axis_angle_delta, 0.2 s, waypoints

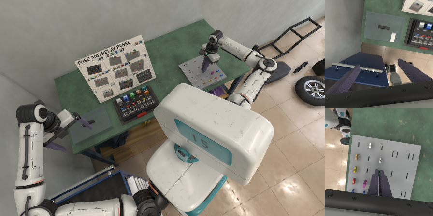R 375 -552 894, 4 9 -100, 95 -32 1, 4. L 468 283 1116, 0 0 -100, 0 -100 0, 128. Base. Camera 25 133 1822, 34 -27 -90, -71 -70 -5

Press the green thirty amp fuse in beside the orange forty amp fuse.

right position: 0.9 3.4 2.5; rotation: 0.47 0.88 0.00 0.5; gripper: 0.0
left position: 0.0 0.0 0.0
base: 0.0 0.0 0.0
